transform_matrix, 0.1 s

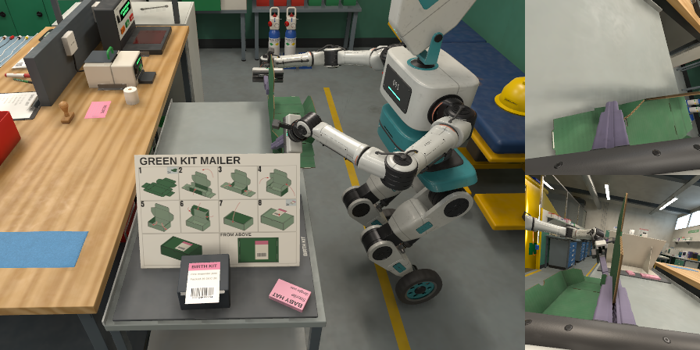R 547 -241 923, 12 99 1, 99 -12 3, 2. L 569 13 836, 28 -64 -72, -11 -76 64, 0. Base. Camera 806 1208 1691, -12 -77 -63, -99 16 0
right matrix: -0.031 0.992 0.123 0.547 -0.002 -0.123 0.992 -0.241 1.000 0.031 0.006 0.923; gripper: 0.002
left matrix: 0.954 -0.105 0.281 0.569 0.104 -0.763 -0.638 0.013 0.281 0.638 -0.717 0.836; gripper: 0.000
base: 0.000 0.000 0.000

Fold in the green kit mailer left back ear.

right matrix: -0.018 0.991 0.131 0.548 0.000 -0.131 0.991 -0.242 1.000 0.018 0.003 0.914; gripper: 0.000
left matrix: 0.904 -0.113 0.413 0.543 0.146 -0.826 -0.544 -0.006 0.402 0.552 -0.730 0.836
